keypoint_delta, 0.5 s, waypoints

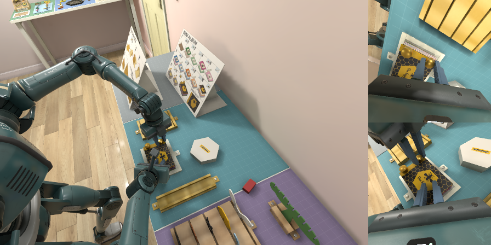R -141 662 382, 10 64 76, 99 0 -13, 15. L -147 660 484, 0 100 -1, 78 0 62, 22. Base. Camera 711, -5 75 66, 100 7 0

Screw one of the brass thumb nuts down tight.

R500503500500502499500502499 L500502500503500484499500519 B500500500
